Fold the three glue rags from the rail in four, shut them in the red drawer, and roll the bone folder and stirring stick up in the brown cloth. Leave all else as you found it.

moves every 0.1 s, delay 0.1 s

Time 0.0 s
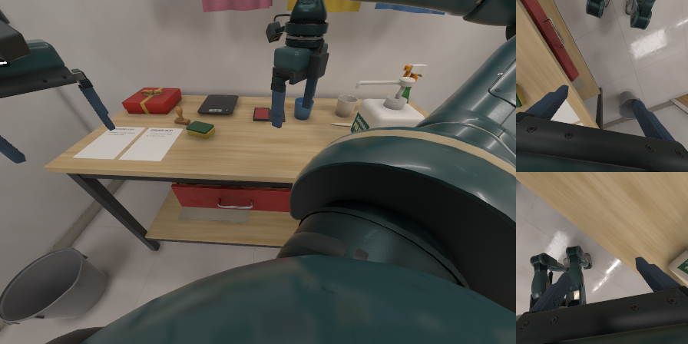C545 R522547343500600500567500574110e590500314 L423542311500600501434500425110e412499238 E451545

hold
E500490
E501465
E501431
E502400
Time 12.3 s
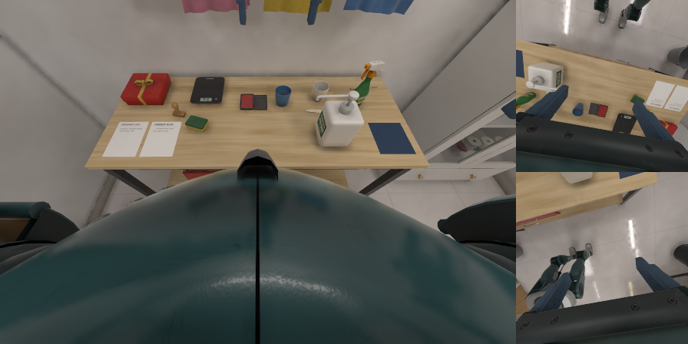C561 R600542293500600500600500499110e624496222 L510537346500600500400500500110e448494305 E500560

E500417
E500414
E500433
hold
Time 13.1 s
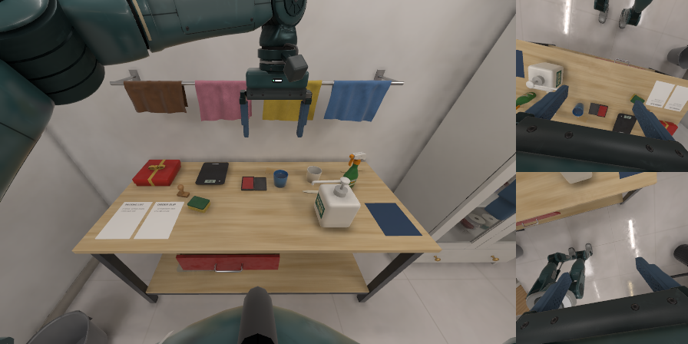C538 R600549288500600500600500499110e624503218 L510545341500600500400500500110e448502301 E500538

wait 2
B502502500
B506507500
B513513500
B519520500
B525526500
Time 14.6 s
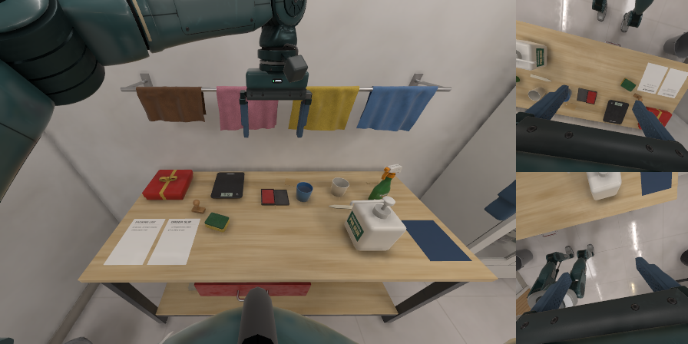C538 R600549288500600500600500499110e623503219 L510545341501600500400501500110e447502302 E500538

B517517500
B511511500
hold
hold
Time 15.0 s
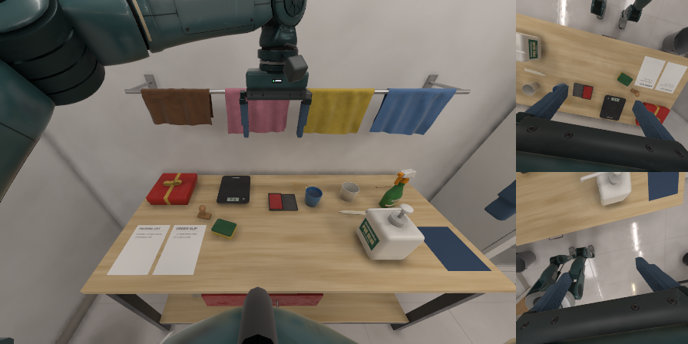C538 R600549288500600500600500499110e624503217 L510545341501600500400501500110e448502300 E500538

hold
hold
hold
hold
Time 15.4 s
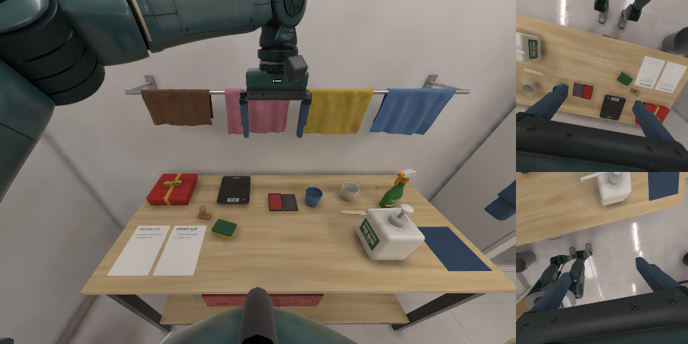C538 R600549288500600500600500499110e624503218 L510545341500600500400500500110e448502301 E500538

hold
hold
L497499504502503502460
L494498509503506503460
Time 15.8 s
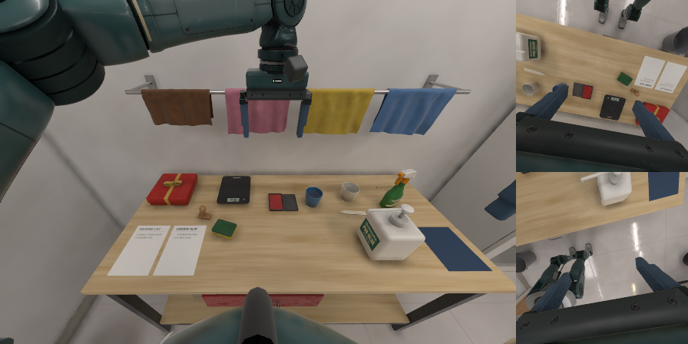C538 R600549288500600500600500499110e624503218 L510545341500600501400500502108e448502300 E500538

L491497515505510505460
L489496520507512507460
L488496522508514508460
L487495522508514508460
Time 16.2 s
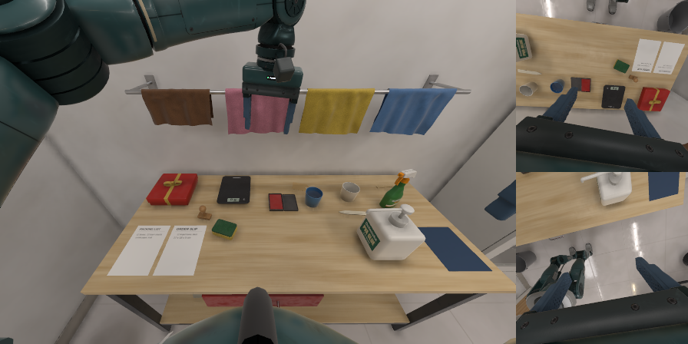C538 R599549288500600500600500499110e624503218 L506543349492599511402490518072e450502300 E500538

L487495521508514508500
L488495521508514508500
L488496522508514508500
L488495522508514508500e499496498
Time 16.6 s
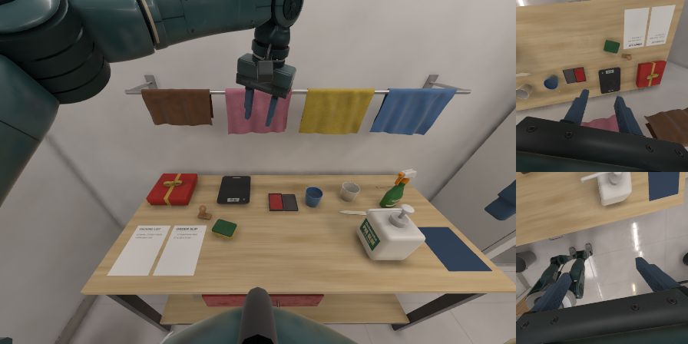C538 R600549288500600500600500499110e624503218 L501541358484596525410476535041e450501300 E500538

L488495522508514508500e498496498
L488495521508514508500e496497498
L489495522508513507500e494498499
L489494522508513507500
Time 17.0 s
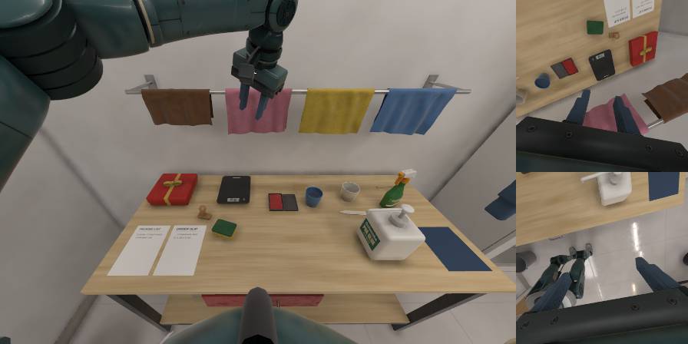C538 R599549288500600500600500499110e624503218 L496539367480590539422462549041e449500299 E500538

L489494522508514508500
L489495522508514508500
L489495522508514508500
L489495521508514508500
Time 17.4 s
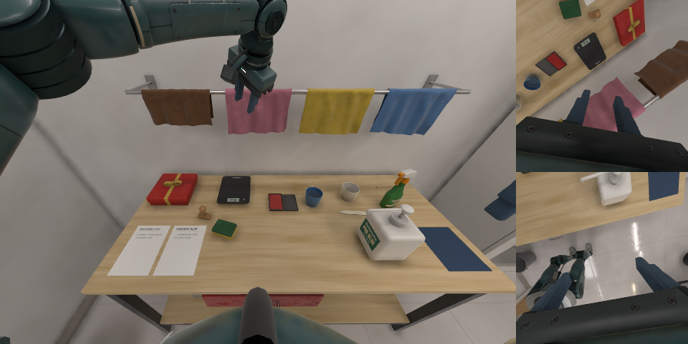C538 R600549288500600500600500499110e624503218 L491537376479582553438447558041e445500299 E500538

L490494521508514508500
L490494522508514507500
L490495522508514507500
L489495521508514508500
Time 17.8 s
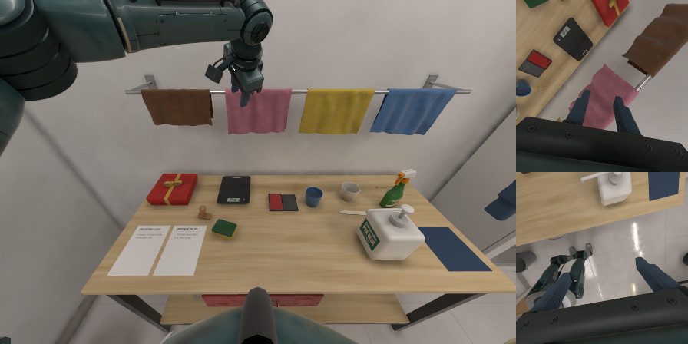C538 R599549288500600500600500499110e624503218 L487534385483573566457434562041e440501300 E500538

L490494521507514508500e489500499
L491494521507514508500
L491494521508514507500
L490495521508514507500
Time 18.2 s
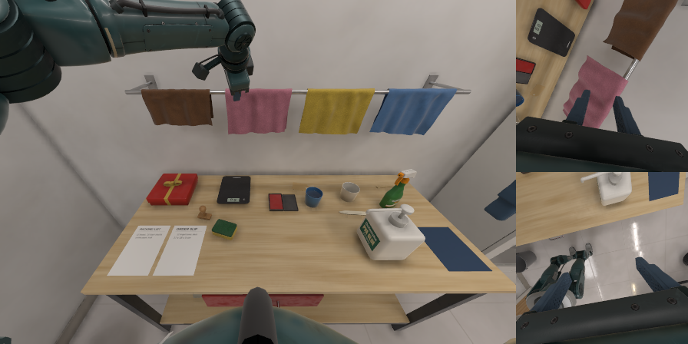C538 R599549288500600500600500499110e624503218 L483532394489564576477424561041e435502300 E500538

L490494521508514508500
L491494520508513508500
L493495516506511506500
L495497512505508504500
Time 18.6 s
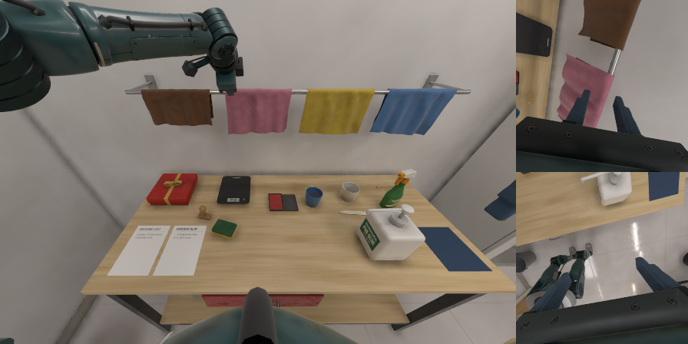C538 R600549288500600500600500499110e624503218 L479530402498555584497416555041e430504301 E500538

L497498506503505502500
hold
hold
hold
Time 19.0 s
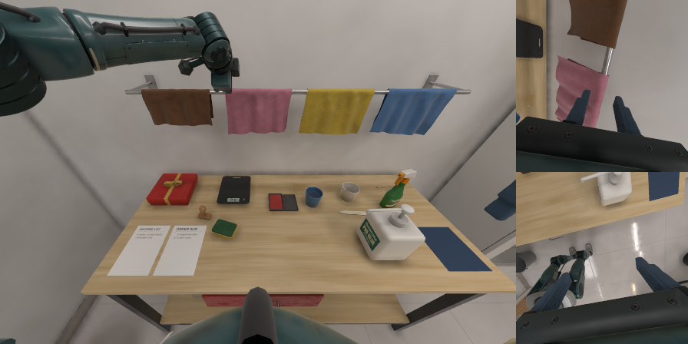C538 R599549288500600500600500499110e624503218 L478529404501553585501415553041e429505301 E500538

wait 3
R502500502501500501500
R504501506503499502500
R506502510505498503500
R509502514506498504500e509517502
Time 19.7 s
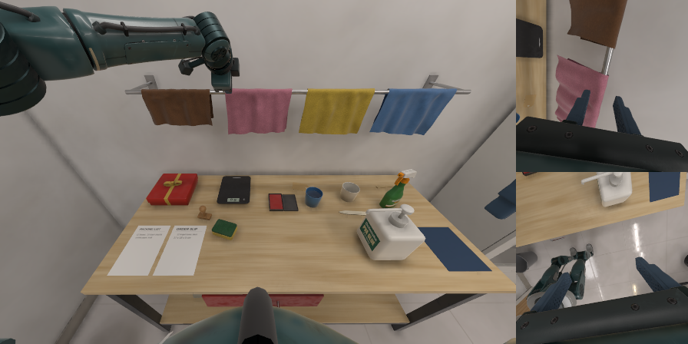C538 R601549290498600503600502500110e625505218 L479529404501553585501415553041e429505301 E500538

R511503518508497505500e512523503
R513505522510496505500e513527505
R514506527511495506500e514530507
R514507532512495506500e514534511
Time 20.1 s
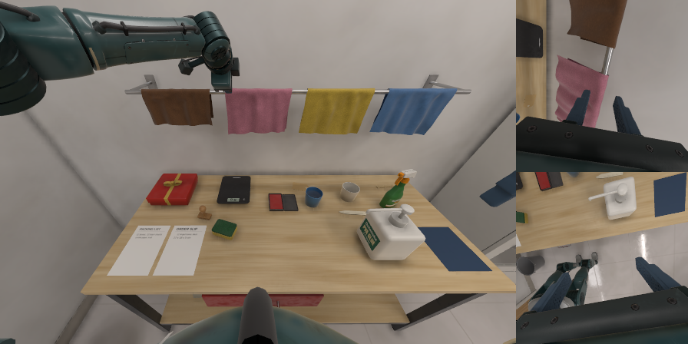C538 R605551298491598515599509505110e630516220 L479529404501553585501415553041e429505301 E500538

R514509536513494505500e513536515
R512511541514492504500e511536520
R509512546515491504500e509537526
R504512552515490502500e507537533
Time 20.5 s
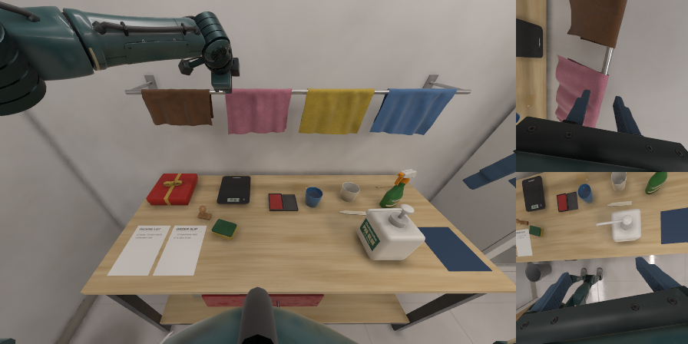C538 R611555313481593532597514518110e635532228 L479529404501553585501415553041e429505301 E500538

R499511556515489500500
R492510560514487497500e498529545 Le500500500
R485507564515486495500e494525550
R476501567515485492500e489517555
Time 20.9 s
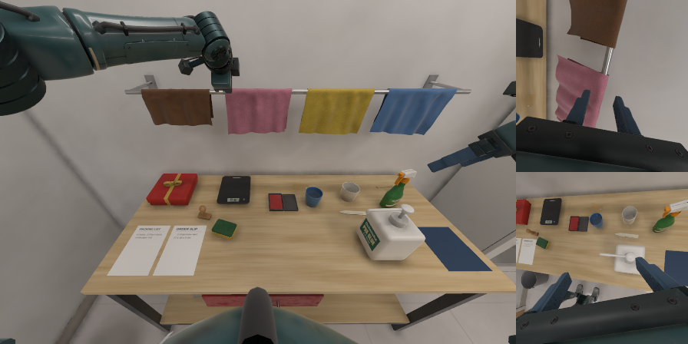C538 R610559337474585546593508537110e635544247 L479529404501553585501415553041e429505301 E500538

R468501564513484490500e484510556
R458497561512484487500e479502557
R450495557511485486500e475495555
R444490552511485484500e471491552
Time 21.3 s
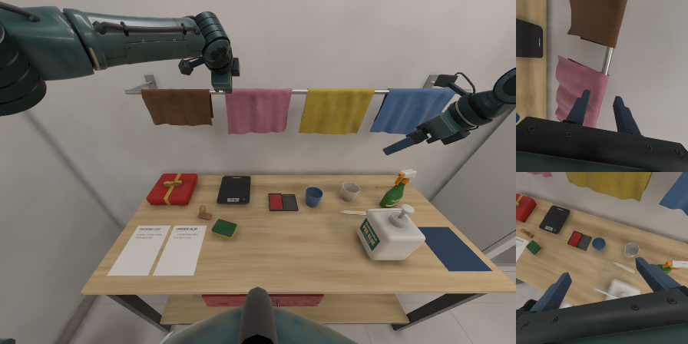C538 R596559364475580555581486557110e626546271 L479529404501553585501415553041e429505301 E500538

R441486547511485483500e468487548
R439483542511485482500e465482544 Le500499500
R439480537512486482500e463479539
R441477531512487481500e462476534
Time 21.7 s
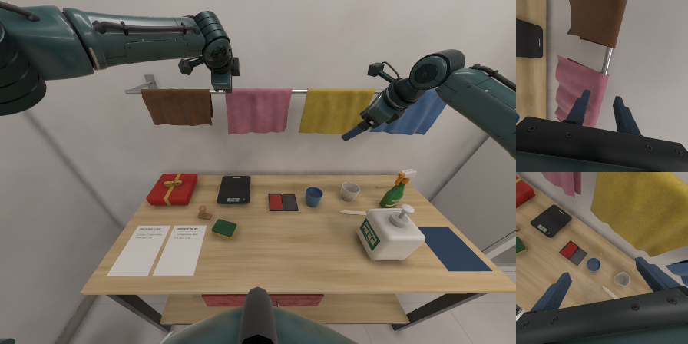C538 R571553383482577561560459569110e612539290 L479529404501553585501415553041e429505301 E500538

R444474526513488481500e462475529
R448472522513489481500e464473522 L500500500
R452474517512491481500e465475517
R456473513512492482500e467476513
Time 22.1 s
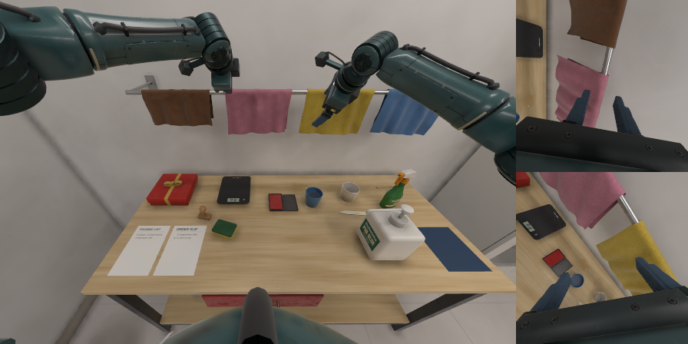C538 R549543394491569572533434567110e596528300 L479529404501553585501415553041e429505301 E500538

R461475510511492484500e470479510
R467476508510493486500e475482506
R473480505509495488500e479484504
R479484503507497491500e483487502
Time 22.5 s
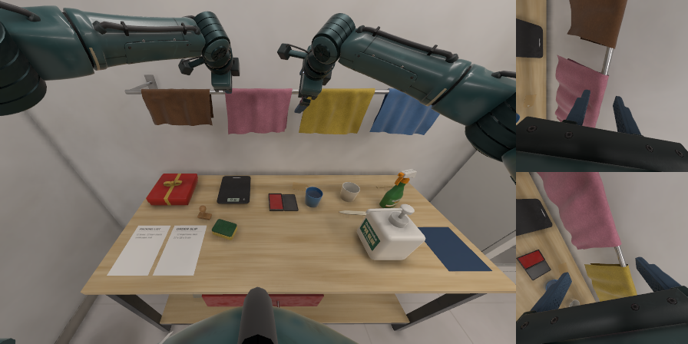C538 R534532398498559581510419558110e585520303 L479529404501553585501415553041e429505301 E500538

R484488502505497493500e487490501
R490492502503498496500
R496496501502499498500
hold
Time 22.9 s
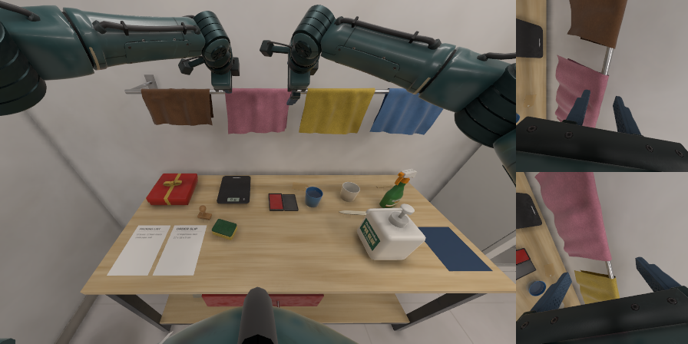C538 R528527399500553585501415553110e581517304 L479529404501553585501415553041e429505301 E500538

hold
R500500500
R500500500500500500460 L500500500500500500492
R500501502500500500460 L500501501
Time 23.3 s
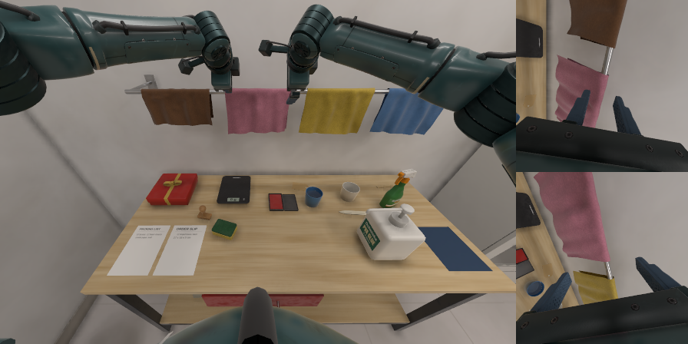C538 R528527399500553585500415553108e581517304 L479529404501553585501415553041e429505301 E500538

R500503505500500500460 L500502504
R500505509500500500460 L500504507
R499507512500500500460 L500506509
R500507514500500500460 L500506510
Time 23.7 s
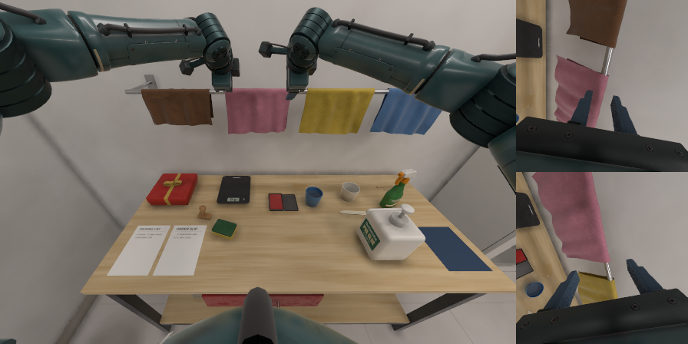C538 R528529402500553585500415553072e579518305 L479530406501553585501415553033e431506302 E500538

R500508515500500500464 L500506510
R500508515 L500506510e508504504
R499508514 L500506510
R500507514 L499506510
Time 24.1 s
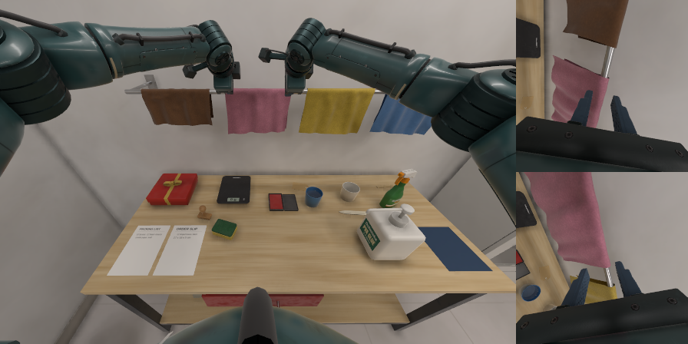C538 R528532408500553585500415553036e575521307 L479533410501553585501415553033e434509304 E500538

R500508514 L500507510
R500506513 L500506509
R500505510 L500504507
R500503506 L500501504
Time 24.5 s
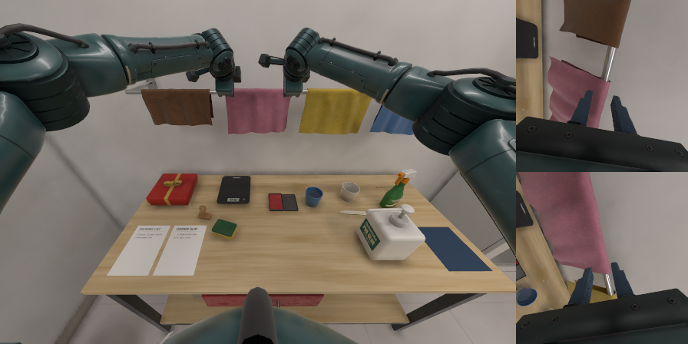C538 R528535413500553585500415553032e570523308 L478535414501553585501415553033e437512305 E500538

hold
hold
hold
L500500500499500500500
hold
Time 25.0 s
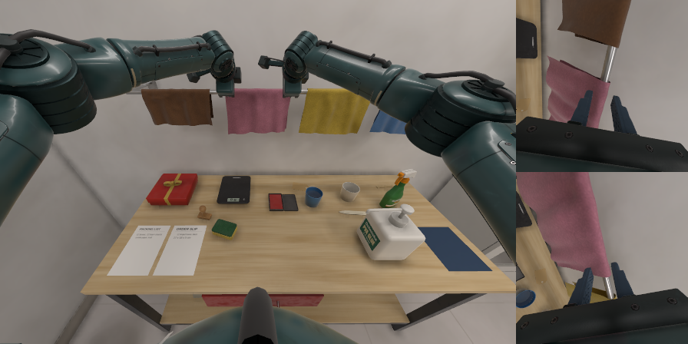C538 R528535414500553585500415553032e570523308 L478535415501553585501415553033e437512306 E500538

hold
hold
R500500500499500500507 L500501501500500500507
R500501502 L500502503
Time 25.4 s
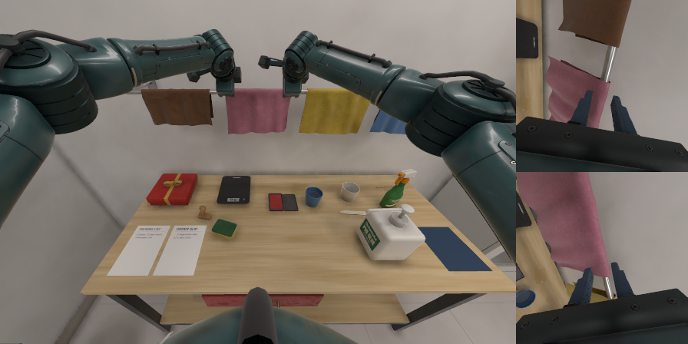C538 R528535414500553585500415553032e570523308 L479536415501553585501415553038e437513306 E500538

R500503504 L500503504
R501504505 L500503505
R501504505 L500503505
R500503505 L500503505
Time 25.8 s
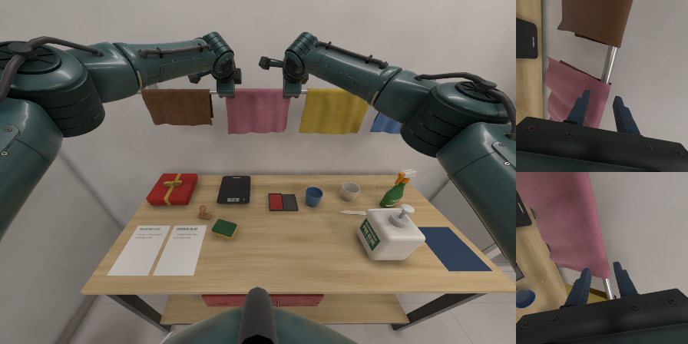C538 R528537416500553585500415553039e568524309 L478537417501553584500416553040e439514306 E500538

R500503505 L500503504
R500503505 L500503505501499500500
R501504505 L500503505
R500504505 L501503505
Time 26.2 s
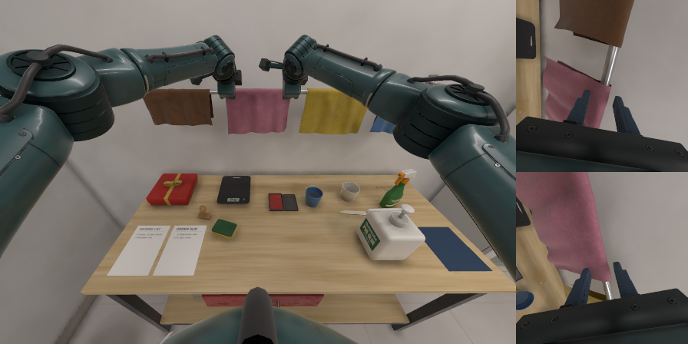C538 R528538418500553584500416553039e566525309 L479538419500553585500415553040e441516307 E500538

R501503505 L501503505
R500503505 L500503505
R501503505 L500503505
R500503505 L501503505
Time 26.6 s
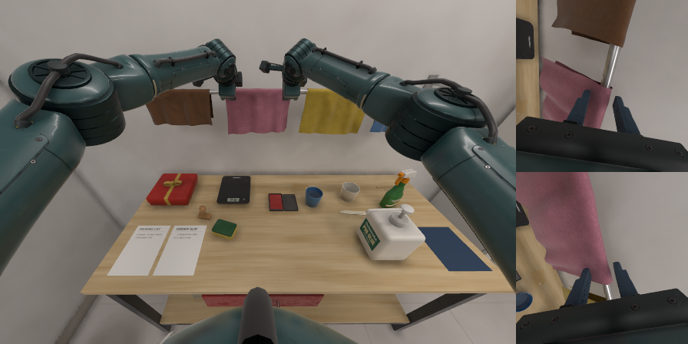C538 R528539420500554584500416554039e563526310 L479539421500553585500415553040e444518308 E500538

R500502505 L501503505
R501503505500501500500 L500503505
R501503505 L500503504
L500502503
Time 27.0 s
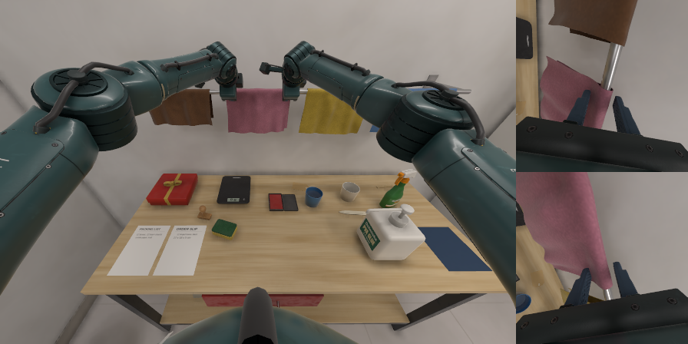C538 R529540422501554584501416554039e560527310 L479541423500553585500415553040e447521309 E500538

hold
hold
hold
hold
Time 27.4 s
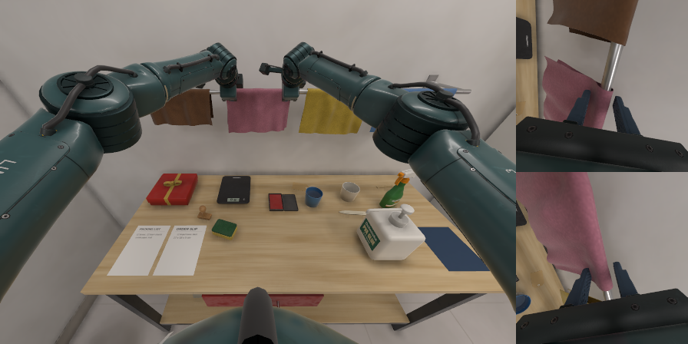C538 R529541423501553584501415553039e559527310 L479541423500553585500415553040e448521309 E500538

R500500500500500500497 L500500500500500500497
hold
R500500500500500500497 L500500500500500500497
L499500500500500500497
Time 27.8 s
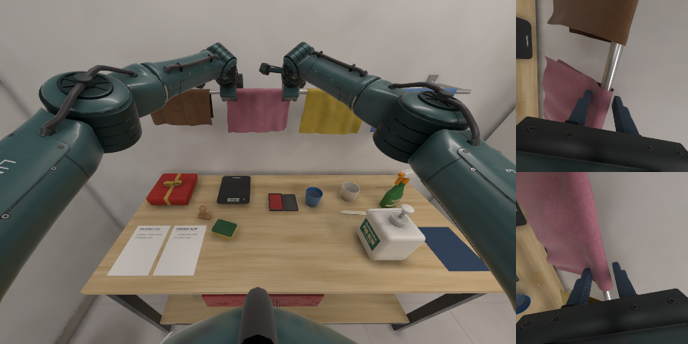C538 R529541423501553584501415553033e559527310 L479541423500553585500415553035e448521309 E500538

R500500500500500500497 L499500500500500500497
L500500500500500500497
R500500500500500500497 L500500500500500500497
L501500500500500500497
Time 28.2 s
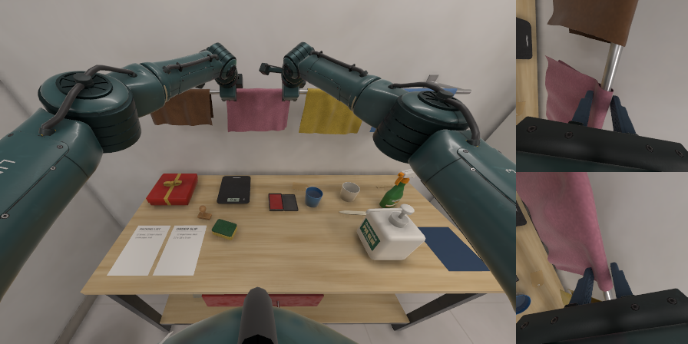C538 R529541423501553584501415553027e559527310 L479541423500553585500415553029e447521309 E500538

R500500500500500500497 L500500500500500500497
L500500500500500500497
R500500500500500500497 L500500500500500500497
L500500500500500500497
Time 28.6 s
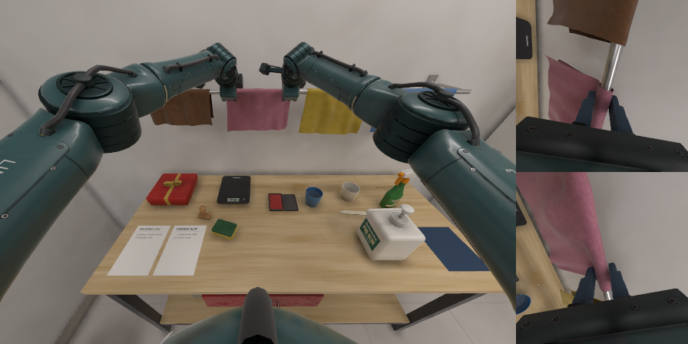C538 R529540423501553585501415553021e559527310 L479541423500553585500415553023e447521309 E500538

R500501500500500500497 L500500500500500500497
L500500500500500500497
R500501500500500500497 L500500500500500500497
hold
